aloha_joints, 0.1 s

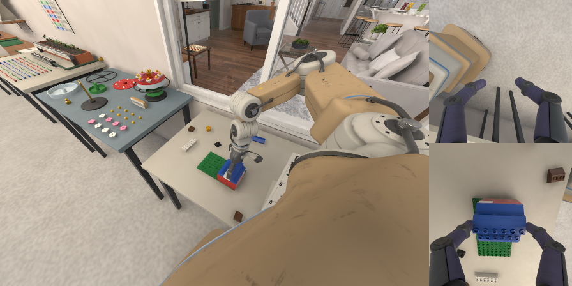R joints 92 60 -114 130 -71 -15 54, 264 -343 107, 0 0 -100, -24 97 0, 89, tips 0 -55 146, 0 50 146. L joints 99 59 -115 130 -73 -8 22, 277 342 133, 0 0 -100, 73 68 0, 51, tips 0 34 146, 0 -33 146. Torso joints 495. Base. Head -42 48. Camera 79 -52 643, 49 -45 -74, -67 -74 0
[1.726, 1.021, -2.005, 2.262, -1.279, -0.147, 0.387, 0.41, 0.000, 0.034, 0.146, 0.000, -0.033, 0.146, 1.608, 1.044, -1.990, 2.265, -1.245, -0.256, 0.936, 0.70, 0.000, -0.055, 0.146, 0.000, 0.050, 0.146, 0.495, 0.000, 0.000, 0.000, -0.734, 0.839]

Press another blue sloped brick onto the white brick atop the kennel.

[1.727, 1.022, -2.005, 2.263, -1.280, -0.146, 0.388, 0.41, 0.000, 0.034, 0.145, 0.000, -0.033, 0.146, 1.614, 1.045, -1.986, 2.273, -1.254, -0.249, 0.946, 0.70, 0.000, -0.057, 0.146, 0.000, 0.052, 0.146, 0.495, 0.000, 0.000, 0.000, -0.734, 0.839]
